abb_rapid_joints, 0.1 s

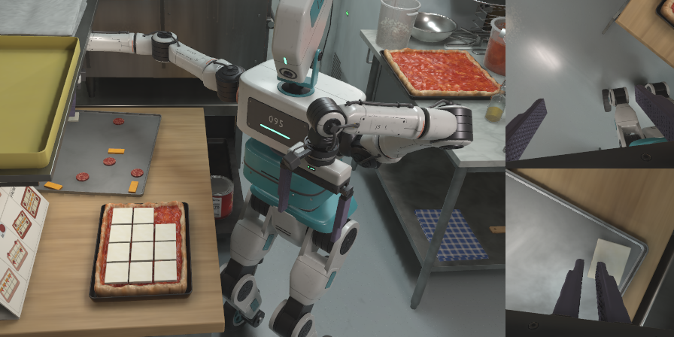R joints 79 98 -80 52 94 -83 -15, 250 -797 52, 12 -6 -99, -52 -85 -1, 18. L joints -25 135 49 94 132 -99 36, 406 287 303, 0 0 -100, 0 -100 0, 128. Torso joints 326. Base. Camera 1241 739 1114, -65 -48 -59, -63 77 7
T_ROB_R: MoveAbsJ [78.7,98.0,-80.3,51.6,94.5,-82.7,-14.9], vmax, fine, tool0;
T_ROB_R: g_MoveTo 17.7;
T_ROB_L: MoveAbsJ [-25.0,135.2,48.6,94.3,131.6,-98.6,36.3], vmax, fine, tool0;
T_ROB_L: g_MoveTo 128.0;
Set_torso [325.7];
Set_base [0.0,0.0,0.0];

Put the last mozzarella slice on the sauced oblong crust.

T_ROB_R: MoveAbsJ [78.3,94.4,-79.5,42.5,93.5,-82.3,-14.5], vmax, fine, tool0;
